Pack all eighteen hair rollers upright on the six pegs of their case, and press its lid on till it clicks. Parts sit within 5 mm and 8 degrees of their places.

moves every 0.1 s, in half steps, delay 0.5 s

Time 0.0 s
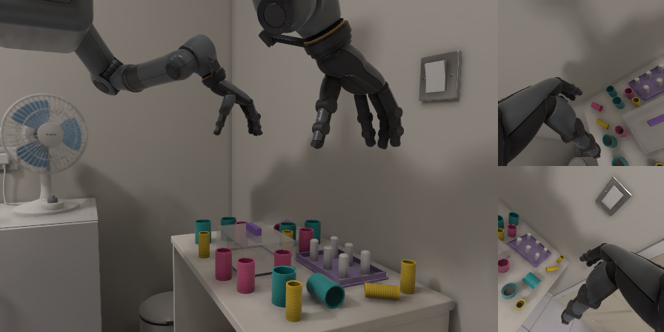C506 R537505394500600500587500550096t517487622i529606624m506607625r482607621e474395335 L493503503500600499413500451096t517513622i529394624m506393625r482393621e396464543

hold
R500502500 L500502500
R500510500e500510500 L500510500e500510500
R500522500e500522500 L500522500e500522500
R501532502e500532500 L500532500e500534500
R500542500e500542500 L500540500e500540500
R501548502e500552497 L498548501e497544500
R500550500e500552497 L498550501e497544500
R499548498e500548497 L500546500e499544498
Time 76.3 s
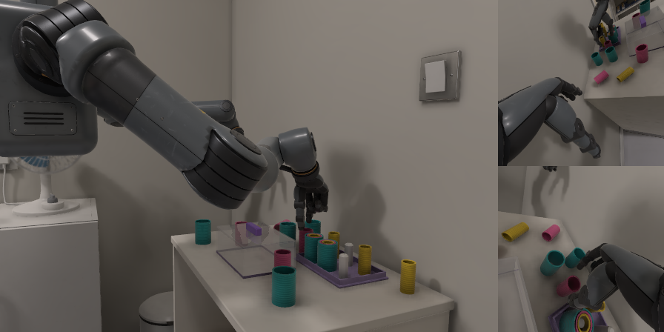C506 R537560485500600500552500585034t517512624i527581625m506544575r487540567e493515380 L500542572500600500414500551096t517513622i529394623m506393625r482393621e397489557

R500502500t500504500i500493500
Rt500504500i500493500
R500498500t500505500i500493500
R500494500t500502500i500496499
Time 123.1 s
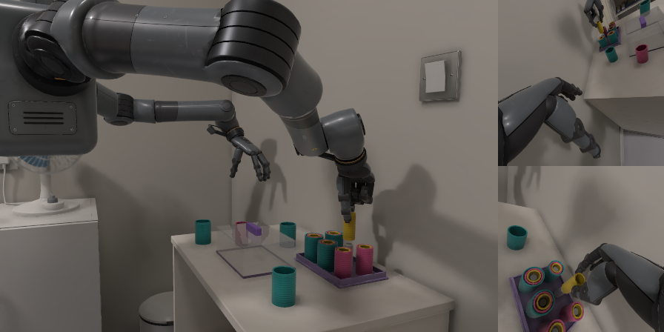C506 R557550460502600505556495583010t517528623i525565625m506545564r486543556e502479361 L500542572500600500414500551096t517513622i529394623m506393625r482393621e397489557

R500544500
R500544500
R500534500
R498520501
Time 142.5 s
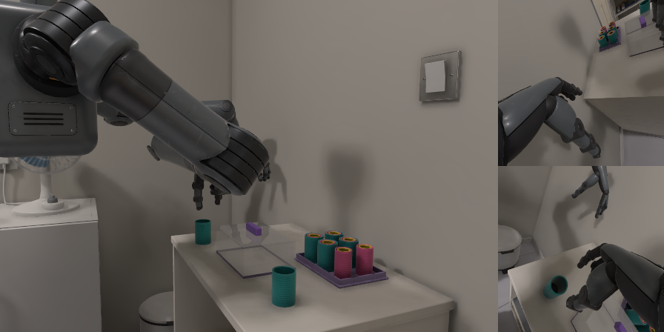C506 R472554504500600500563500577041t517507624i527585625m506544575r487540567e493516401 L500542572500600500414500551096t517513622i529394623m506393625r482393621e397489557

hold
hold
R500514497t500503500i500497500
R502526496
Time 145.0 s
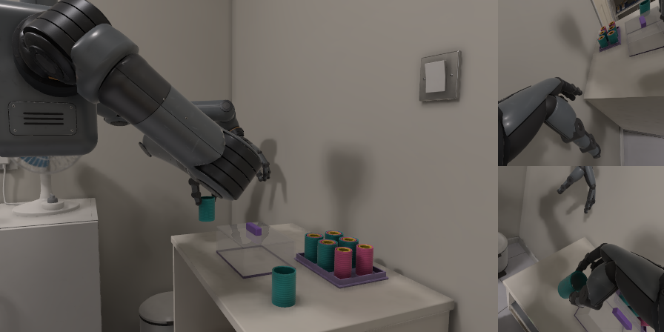C506 R476544500500600501580500560024t515516623i526569625m506544570r487540561e492516402 L500542572500600500414500551096t517513622i529394623m506393625r482393621e397489557

R583504431497534500500m500500497r500501499e501494444
R584506432497536500500e497494450
R584508432499536498500e497494452
R581508435499534498500e497494455
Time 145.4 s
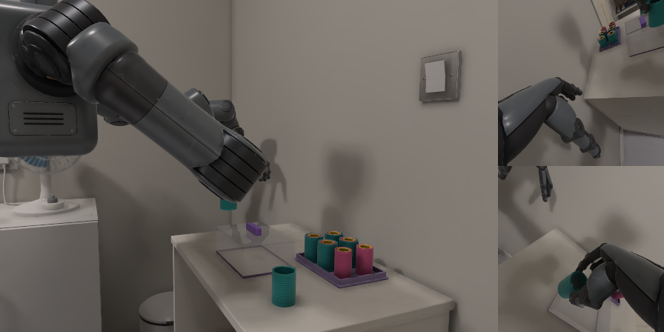C506 R493538486499600501593500537024t516516623i526569625m506544566r487541558e494516392 L500542572500600500414500551096t517513622i529394623m506393625r482393621e397489557

R583506434500536500500e496492461
R582506432500536500500
R582506432499534498500
R581506435499534498500
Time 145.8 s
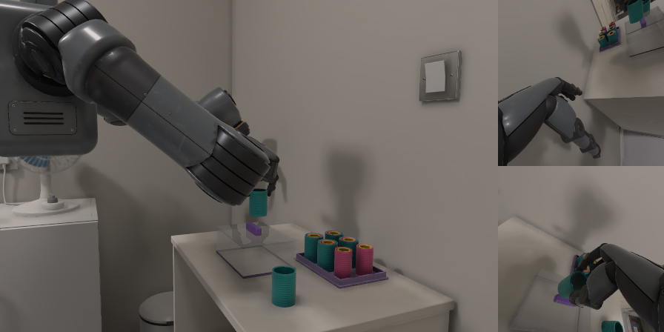C506 R511539471499600500599501511024t516516623i526569625m506544563r487542557e494514380 L500542572500600500414500551096t517513622i529394623m506393625r482393621e397489557

R581508435500534500500
R575510440500532500500e502488483
R567512445499530498500
R544516465499520498500
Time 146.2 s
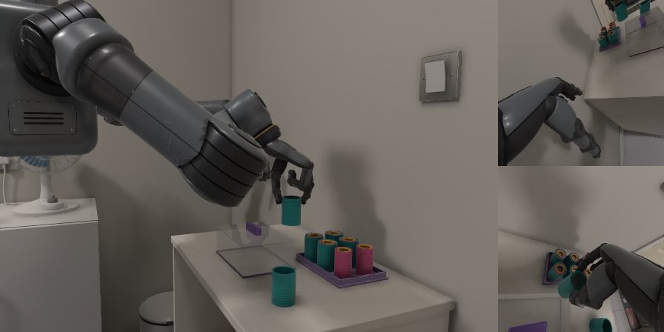C506 R530540457499600500599501484024t516516623i526569625m506544563r487542557e492513372 L500542572500600500414500551096t517513622i529394623m506393625r482393621e397489557

R520520483499510498500
R505514494499504498500
hold
hold
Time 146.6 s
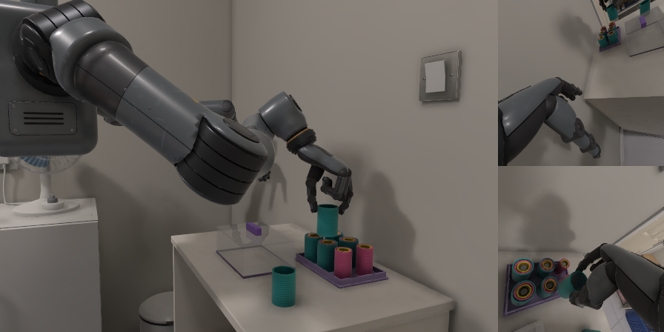C506 R546543444499600501592501461024t516516623i526569625m506544563r487542557e493511369 L500542572500600500414500551096t517513622i529394623m506393625r482393621e397489557

hold
hold
R505500504
R509500506
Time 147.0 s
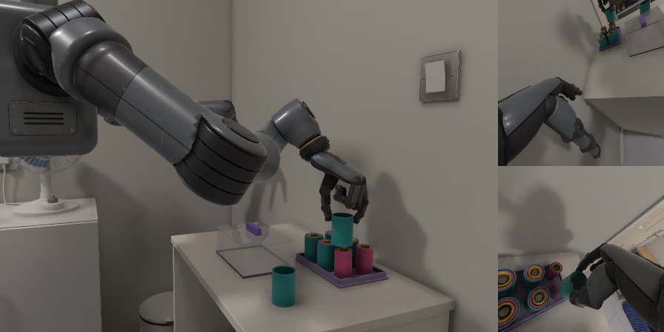C506 R549546441500600500590500456024t516516623i526569625m506544563r487542557e492512369 L500542572500600500414500551096t517513622i529394623m506393625r482393621e397489557

R508504504
R501510502
R499514498
R499516498
R500518500
R500524500t503512499m500501500r500501499
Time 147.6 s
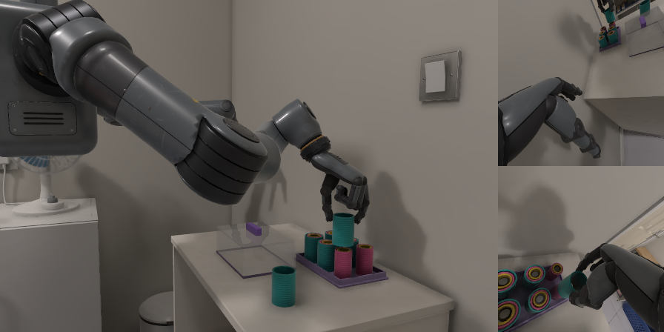C506 R550546442500600500590500456024t516516623i526569625m506544563r487542557e492512370 L500542572500600500414500551096t517513622i529394623m506393625r482393621e397489557

R500536500
R499544498
R499546498e494506499
R500540500
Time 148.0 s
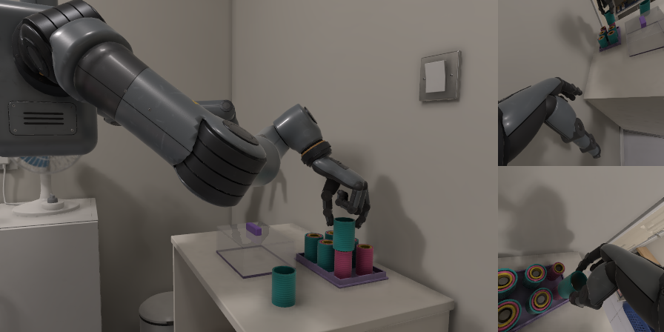C506 R550549442500600500590500457024t516516623i526569625m506544563r487542557e492513370 L500542572500600500414500551096t517513622i529394623m506393625r482393621e397489557

R500530500
R500520500
R499510498
hold
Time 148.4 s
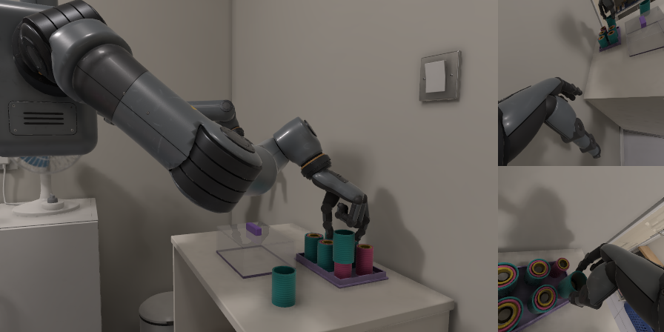C506 R550557442500600500590500456025t517516624i526569625m506545563r486543556e490515370 L500542572500600500414500551096t517513622i529394623m506393625r482393621e397489557

hold
hold
R500500500t501506499i500494499
Rt500499500i500499500
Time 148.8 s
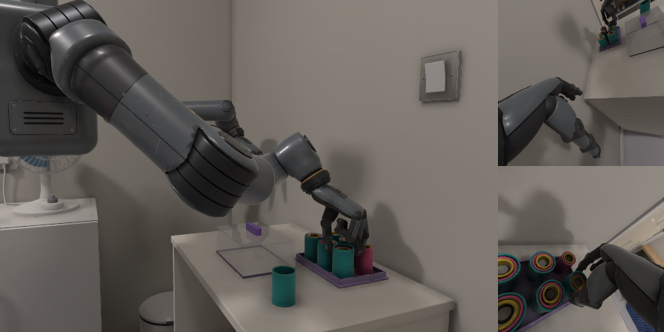C506 R550563442500600500590500456025t517516624i526569625m506545563r486543556e489516370 L500542572500600500414500551096t517513622i529394623m506393625r482393621e397489557

Ri500501500
Rt500499500i500502500
R500498500t500499500i500502500
R500494500t500497500i500503500
R500484500t500493500i501510500m500499504r500498504
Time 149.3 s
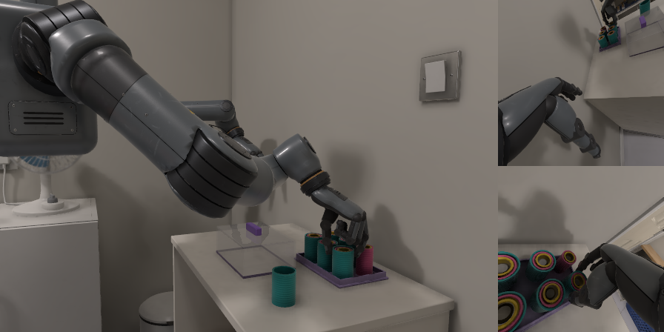C506 R550563442500600500590500456026t517515624i526569625m506545563r486543556e489516370 L500542572500600500414500551096t517513622i529394623m506393625r482393621e397489557

R498476497t500492500i501513500m500498507r500497506
R483468488500496500500t500496500m500498507r500498507
R467464475500490500500m500500506r500499506
R449472461500486500500t500501500m500501505r500500504
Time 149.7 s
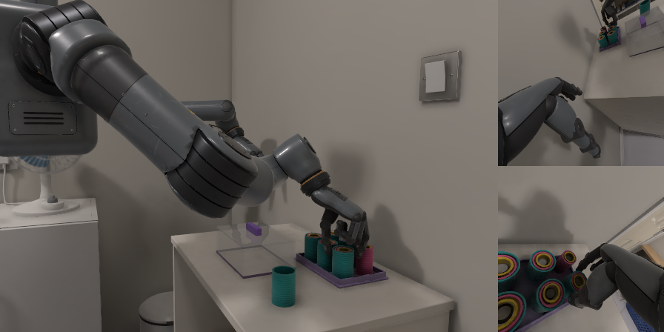C506 R550563442500600500590500457029t516513624i526572625m506545563r486543556e489516370 L500542572500600500414500551096t517513622i529394623m506393625r482393621e397489557

R436484451500486500500r500500503e470482425
R431492447500486500500e464476422
R431496447498486501500e458476424
R428498446498486501500e455468426
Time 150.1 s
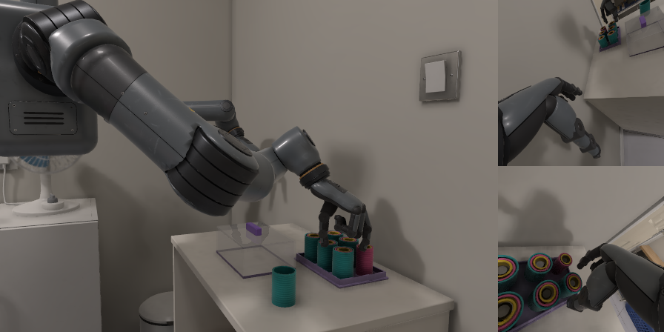C506 R548558440500600500591500459041t516506624i527584625m506543571r487540563e488514365 L500542572500600500414500551096t517513622i529394623m506393625r482393621e397489557

R429502448501486502500e454460427
R435510453501486502500e455458436
R446520461498488501500
R467524475498492501500
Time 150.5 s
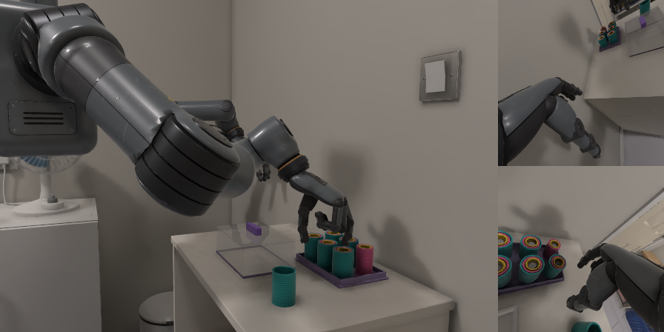C506 R534554429501600500595500469041t516507624i527585625m506544575r487540567e480510348 L500542572500600500414500551096t517513622i529394623m506393625r482393621e397489557

R486524488500494500500
R498514497
R499506498
hold
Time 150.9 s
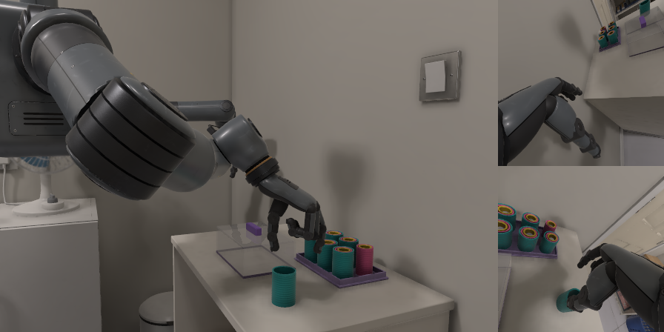C506 R519555419500600500598500479041t516507624i527585625m506544575r487540567e471501334 L500542572500600500414500551096t517513622i529394623m506393625r482393621e397489557

hold
hold
R504512502t500503500i499496500
R506524501
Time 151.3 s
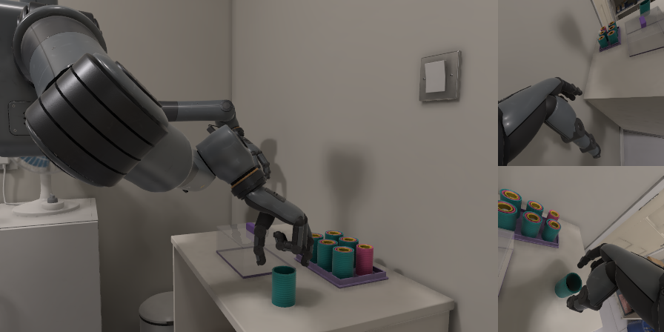C506 R516559416500600500599500483041t516507624i527585625m506544575r487540567e469500333 L500542572500600500414500551096t517513622i529394623m506393625r482393621e397489557

R504524499i499496500
R500520500t500502500i499495500
R497514500t500502500i499495500
R500506500t500503500i499495500
Rt500503500i499494500
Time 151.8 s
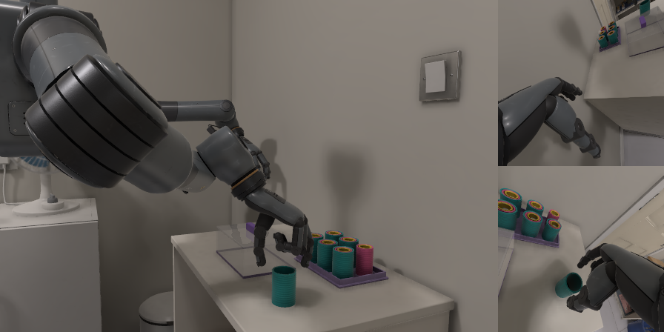C506 R516561416500600500599500483039t516509624i527583625m506544575r487540567e469501333 L500542572500600500414500551096t517513622i529394623m506393625r482393621e397489557

R500500500t500503500i499494500
Rt500504500i499494500
Rt500504500i499494500
R500496500t501500500i500498500
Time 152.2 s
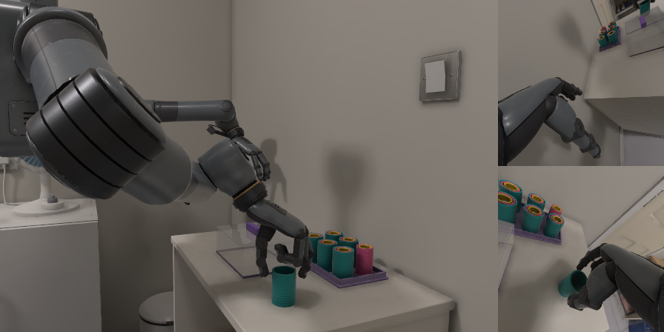C506 R516565416500600500599500483033t517511624i526577625m506544575r487540567e468503334 L500542572500600500414500551096t517513622i529394623m506393625r482393621e397489557

R500494500t501504500i500495499r500500499
R500486500t501509499i500492498m500500497r500500497
R500474500500496500500t500511498i499491497
R508462504500486500500t500512498i499489497m500500497r500500497e512464489
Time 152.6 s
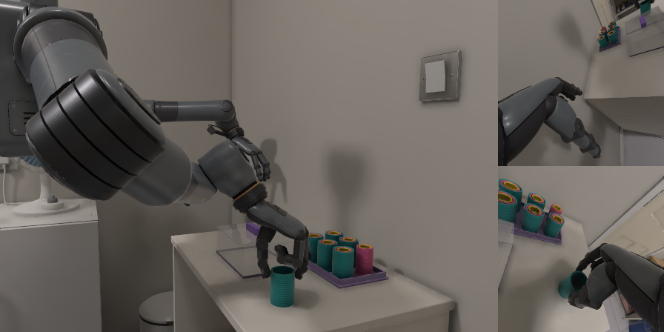C506 R517565416500600500599500483027t517514624i526571625m506544575r487540567e468503334 L500542572500600500414500551096t517513622i529394623m506393625r482393621e397489557

R516454508500476500500m500500497r500500497
R529454519500470500500t502512499i499488497m500500497r500500497
R540460527501466502500m500500497r500500497
R548468531500464500500t503512499m500500497r500500497
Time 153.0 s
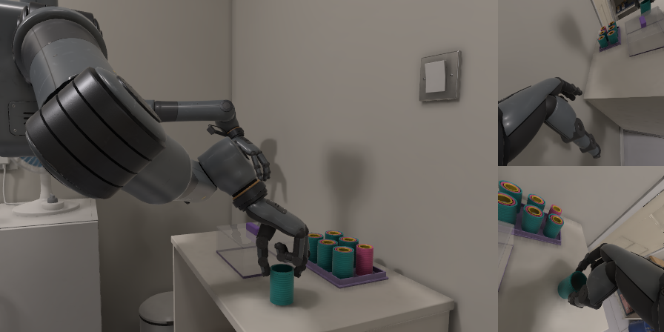C506 R517563416500600500599500483025t517515624i525569625m506544573r487540565e468501333 L500542572500600500414500551096t517513622i529394623m506393625r482393621e397489557

R552474533500466500500m500500497
R553478535502466499500m500500497r500501498
R553480535502466499500
R552482533502466499500m500501498r500501499
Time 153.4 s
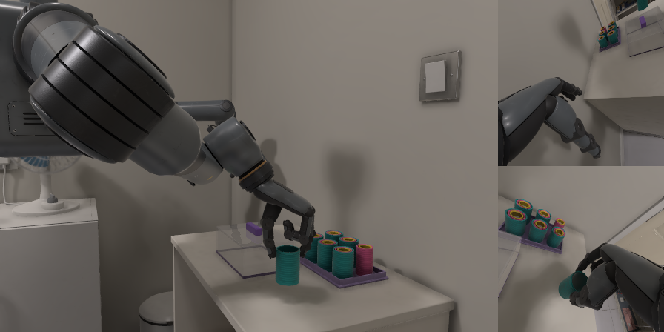C506 R521554419500600500600500502024t515516623i525568625m506544569r487540561e472492332 L500542572500600500414500551096t517513622i529394623m506393625r482393621e397489557

R553482535500464500500
R553482535500464500500r500501499
R552480536502466499500
R552482536502466499500
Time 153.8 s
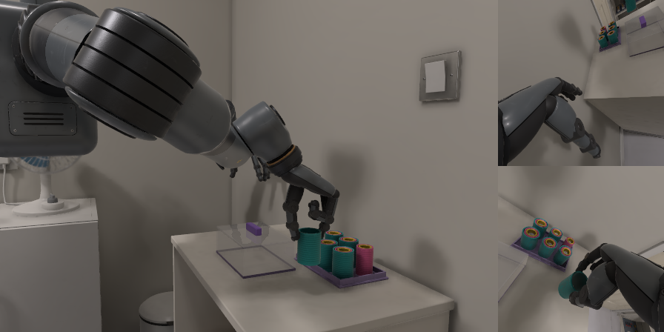C506 R532548427500600500596500528024t516516623i525568625m506544565r487541558e478490335 L500542572500600500414500551096t517513622i529394623m506393625r482393621e397489557

R553482535502466499500
R552486536500466500500
R552492536500466500500
R547504533500468500500
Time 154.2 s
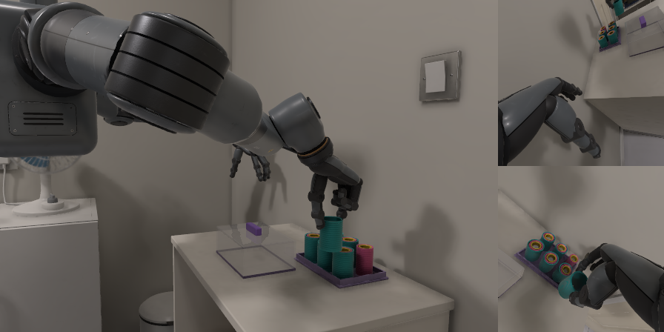C506 R544544435500600500585501553025t516516624i525568625m506545564r487542557e485489341 L500542572500600500414500551096t517513622i529394623m506393625r482393621e397489557

R539516526502472499500
R521520514502480499500
R508518504500488497500
R500512500
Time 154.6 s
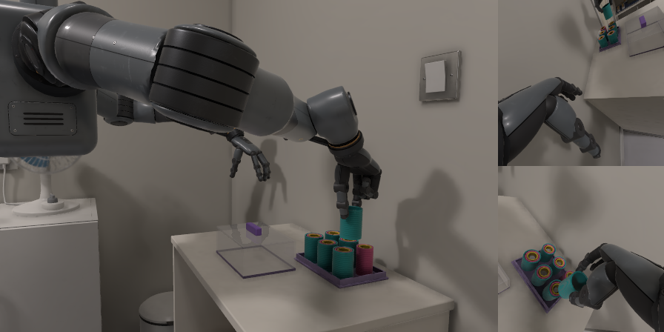C506 R556541443499600500568501573025t516516624i525568625m506545564r486542557e493490350 L500542572500600500414500551096t517513622i529394623m506393625r482393621e397489557

R499506498500500500500
hold
R500498500
hold
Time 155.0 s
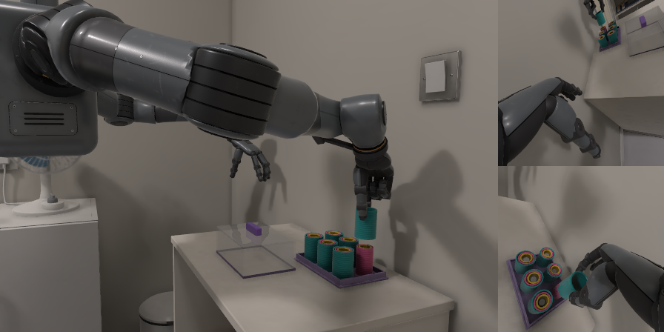C506 R563544448499600500554500584025t516516624i525568625m506545564r486542557e496492356 L500542572500600500414500551096t517513622i529394623m506393625r482393621e397489557

hold
hold
R501502504
R502504509
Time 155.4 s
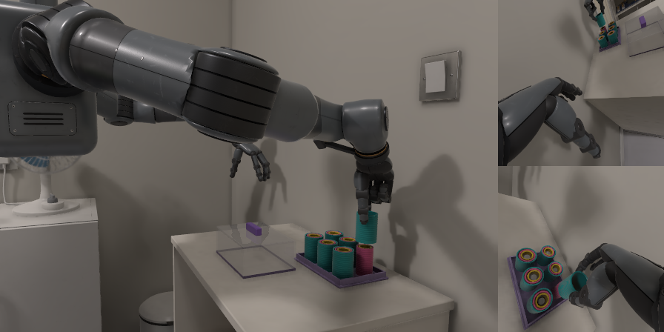C506 R563546448500600500553500585025t516516624i525568625m506545564r486542557e496493356 L500542572500600500414500551096t517513622i529394623m506393625r482393621e397489557

R500506507
R500510503
R500514500t504512498e502498503
R500516500
R500518500
R499524498
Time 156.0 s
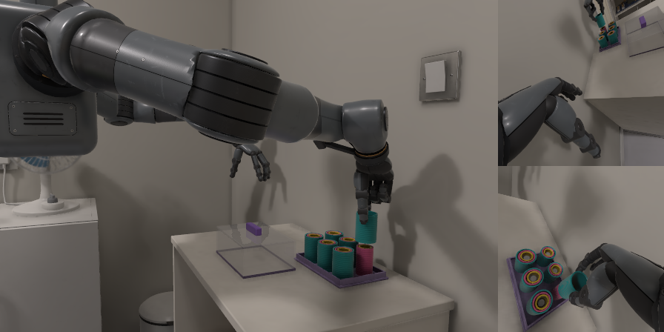C506 R563546449500600500553500585025t516516624i525568625m506545564r486542557e496493357 L500542572500600500414500551096t517513622i529394623m506393625r482393621e397489557

R499534498
R500544500t501512499
R500546500
R500542500
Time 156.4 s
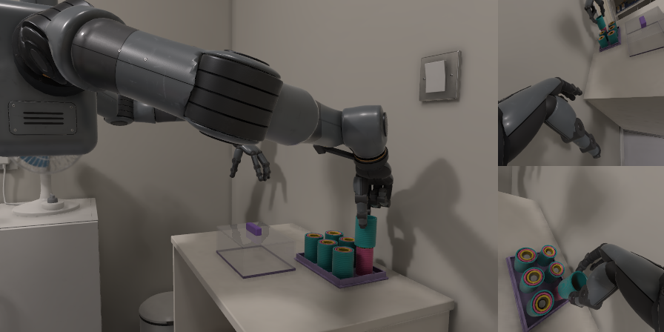C506 R563549449500600500553500585025t517516623i525569625m506545564r486542557e496494357 L500542572500600500414500551096t517513622i529394623m506393625r482393621e397489557

R500532500
R500518500
R499508498
hold
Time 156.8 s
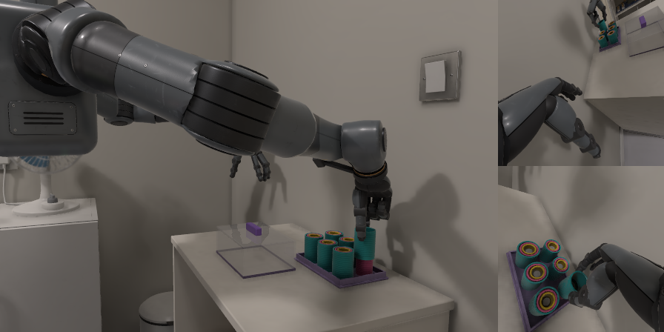C506 R563557449500600500553500585025t517516623i525568625m506545564r486542557e495498359 L500542572500600500414500551096t517513622i529394623m506393625r482393621e397489557

R500500500
hold
Rt501509499i499491498
Rt501503500i500497500
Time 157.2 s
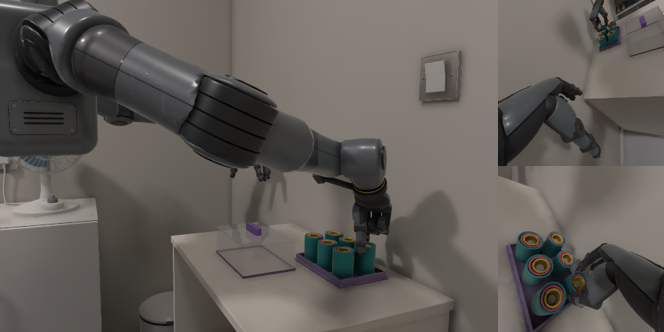C506 R563563449500600500553500585025t517516624i525568625m506545564r486542557e495500360 L500542572500600500414500551096t517513622i529394623m506393625r482393621e397489557

R500500500t500499500i500501500
Rt500499500i500501500
Rt500498500i500501500
R500496500t500498500i500502500
R500492500t500495500i500507500m500500502r500499502
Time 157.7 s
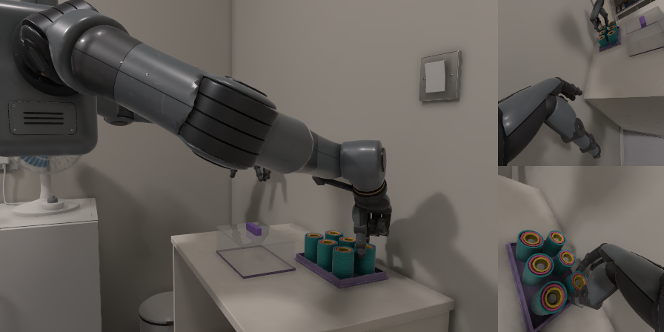C506 R563564449500600500553500585025t517515624i526569625m506545564r486542557e495500360 L500542572500600500414500551096t517513622i529394623m506393625r482393621e397489557

R500484500t500494500i501511500m500499505r500499505
R497476500498502501500t500497500m500498507r500498506
R496466501498510501500t500501500m500499507r500499506
R491460504500522500500m500500505r500499505
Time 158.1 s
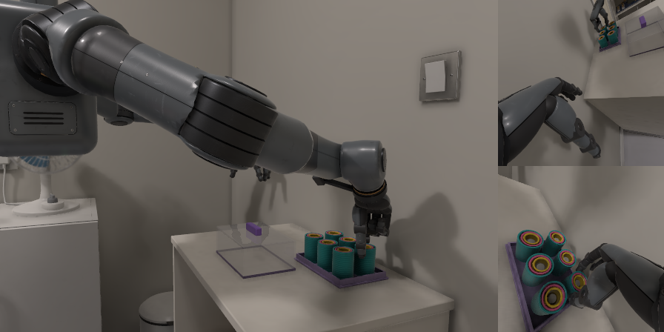C506 R563564449500600500553500585029t516513624i526571625m506545564r486542557e495500360 L500542572500600500414500551096t517513622i529394623m506393625r482393621e397489557

R482460506500528500500m500500503r500500503
R472460509500530500500m500500502r500500502
R468460511500532500500
R467462512500534500500
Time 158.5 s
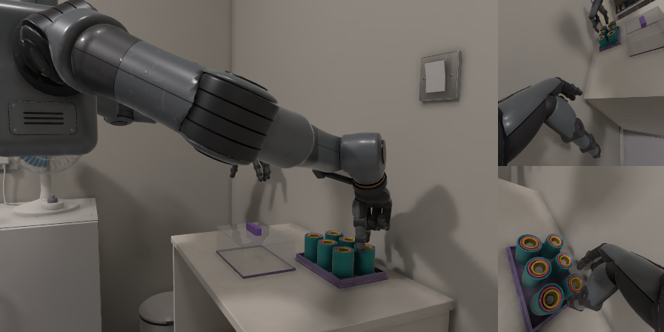C506 R563558449499600500556500583037t516509624i527582625m506543571r487540563e495498359 L500542572500600500414500551096t517513622i529394623m506393625r482393621e397489557

R466462515500532500500
R464468515500532500500
R464480515500530500500
R467492512500526500500e502510513
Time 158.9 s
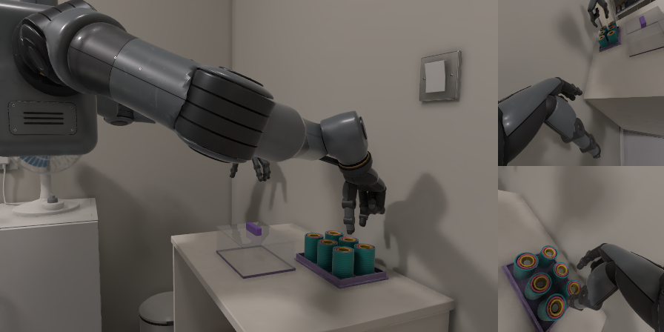C506 R557550451500600500573500568036t517510624i527582625m506544574r487540566e494498356 L500542572500600500414500551096t517513622i529394623m506393625r482393621e397489557

R479506508498518501500
R492512503498512501500
hold
R500504500
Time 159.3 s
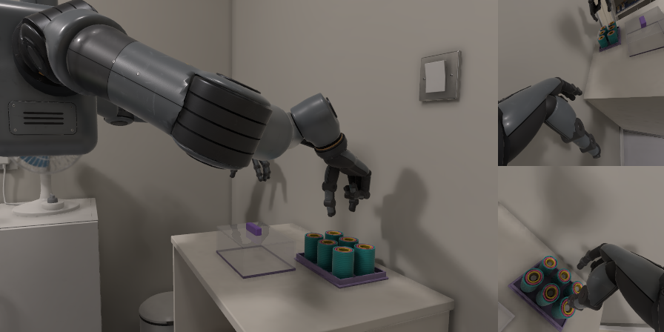C506 R550543454500600501588499548036t517510624i527582625m506544575r487540567e493500357 L500542572500600500414500551096t517513622i529394623m506393625r482393621e397489557

hold
hold
hold
Rt500498500i500504500m500500504
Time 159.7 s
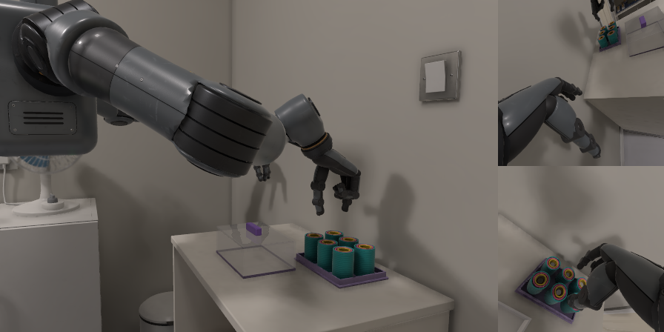C506 R547544455500600500592500539036t517510624i527582625m506544575r487540567e493502359 L500542572500600500414500551096t517513622i529394623m506393625r482393621e397489557

Rt500490501i501512501m500503521
Rt500482500i502518500m500524541
Rt500481498i502516499m500555543
Rt501487497i501511497m500553526
Rm500538507
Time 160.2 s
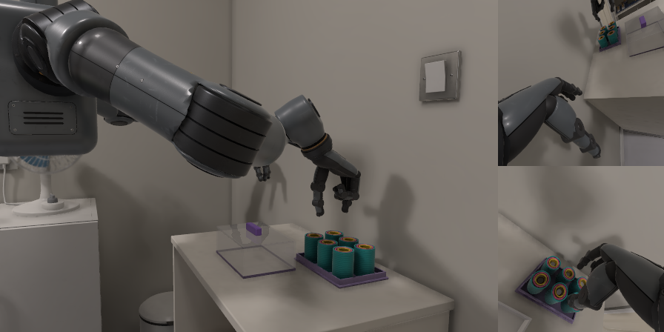C506 R547544455500600500592500539037t517510624i527583625m506543576r487540567e493502359 L500542572500600500414500551096t517513622i529394623m506393625r482393621e397489557

Rm500517499
Rt500499500
Rm500503500
hold
